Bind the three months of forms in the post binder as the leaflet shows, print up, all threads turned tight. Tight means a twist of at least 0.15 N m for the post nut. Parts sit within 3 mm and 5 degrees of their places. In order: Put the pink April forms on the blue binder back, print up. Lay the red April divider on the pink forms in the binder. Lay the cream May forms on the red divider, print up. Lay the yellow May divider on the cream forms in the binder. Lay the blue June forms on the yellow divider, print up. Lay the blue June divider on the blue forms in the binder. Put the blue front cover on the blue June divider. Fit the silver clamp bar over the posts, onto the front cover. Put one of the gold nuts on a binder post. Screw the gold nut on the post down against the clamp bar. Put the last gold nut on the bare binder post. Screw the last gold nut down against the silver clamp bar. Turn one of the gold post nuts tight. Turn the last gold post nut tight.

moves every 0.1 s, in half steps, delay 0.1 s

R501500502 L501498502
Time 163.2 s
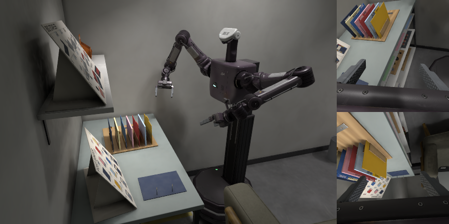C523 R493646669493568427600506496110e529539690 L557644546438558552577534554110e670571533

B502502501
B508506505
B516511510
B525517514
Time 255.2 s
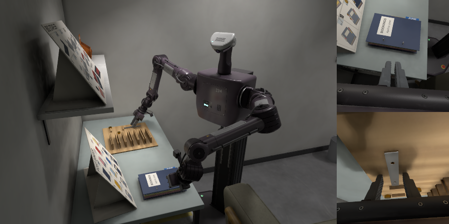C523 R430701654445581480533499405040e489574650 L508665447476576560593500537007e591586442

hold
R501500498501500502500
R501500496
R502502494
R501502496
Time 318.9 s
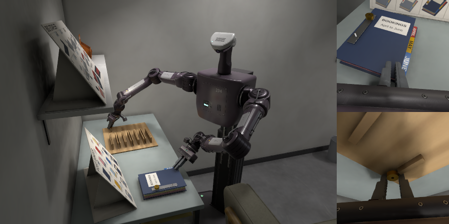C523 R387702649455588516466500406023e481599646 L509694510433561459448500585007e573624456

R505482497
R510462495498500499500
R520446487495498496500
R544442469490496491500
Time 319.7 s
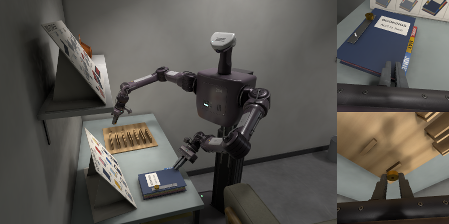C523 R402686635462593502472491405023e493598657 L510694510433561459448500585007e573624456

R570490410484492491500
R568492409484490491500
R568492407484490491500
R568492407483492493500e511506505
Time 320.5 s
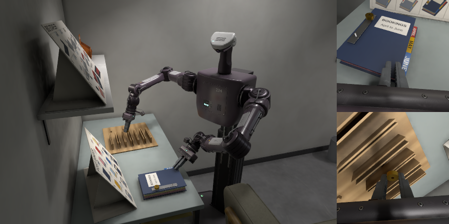C523 R430683595475594476481471406023e500599661 L509694510433561459448500585007e573624456

R566494409485492494500
R566494409487492496500
R566494409488490497500
R564496408488490497500
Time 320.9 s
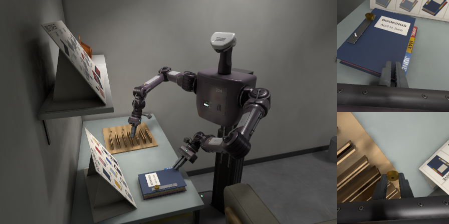C523 R444682575480592465486462408023e498599660 L509694510433561459448500585007e573624456

R562496408490490497500
R562496408492490500500
R564496410493488502500
R564496410497488503500
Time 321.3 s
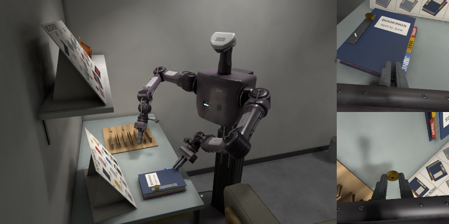C523 R458682555484589458493456410023e489598654 L509694510433561459448500585007e573624456

R562496410499488504500
R562498410500486506500e428488410
R559500411502486507500
R557500410505486510500
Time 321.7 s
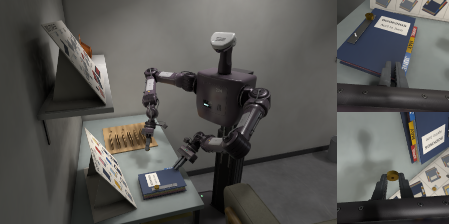C523 R471681534485589456503456410023e474596638 L509694510433561459448500585007e573624456

R559502411509484513500
R557500410510482515500e455482339
R555500410513482518500
R555504412517482521500
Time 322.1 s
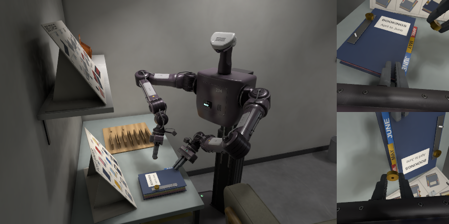C523 R483682515481590460518464409023e462593608 L509694510433561458448500585007e572624457

R555506412518480524500
R555506412518478524500
R555508412518480524500
R554512414518480524500e583488349
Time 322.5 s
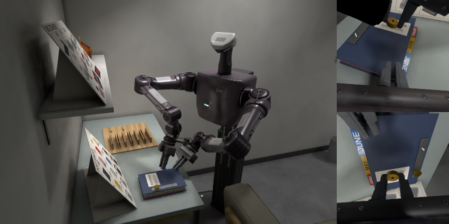C523 R494684495471591469537481409023e465591569 L509694510433561459448500585007e572624457

R551516417518480524500e597478368
R539518436513484518500e578498410
R528520460507488510500e550514448
R514518481503492505500e526514474
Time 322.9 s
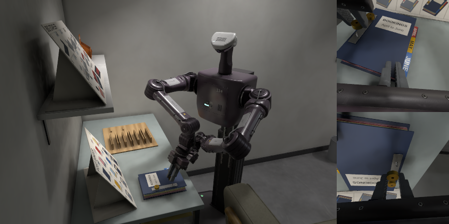C523 R503688479460589476550499413023e484590541 L510694510432561459448500585007e572624457

R504512495e512506489
R500506500500500500500e503506497
Re501506498
hold
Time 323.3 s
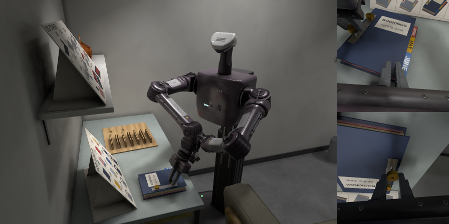C523 R504690477460588476552500414023e487591538 L510694510433561459448500585007e572624457

hold
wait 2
R499500504
R498500506
hold
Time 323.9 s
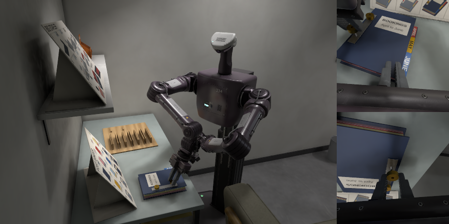C523 R504690477460588476552500414023e487592538 L510694510433561459448500585007e572624457

hold
R499498502
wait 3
R501502502
R501504502
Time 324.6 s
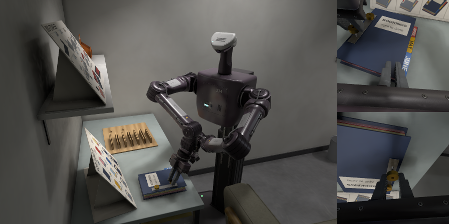C523 R504690478460588476552500414023e487592538 L510694510433561459448500585007e572624457

R501506502
R501508502
R499510502
R499510502
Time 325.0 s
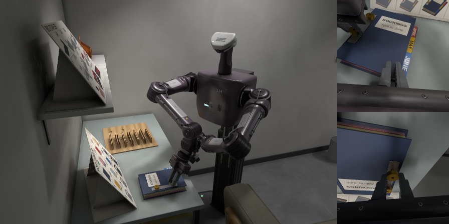C523 R504692478460588476552500414023e487592538 L510694510432561459448500585007e572624457

R499506502
hold
hold
R499504502500500500513
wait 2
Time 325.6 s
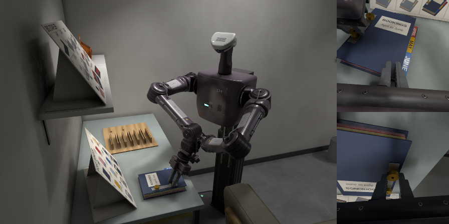C523 R504693478460588476552500414022e487593538 L510694510432561459448500585007e572624457

hold
hold
hold
R501496502504500493500
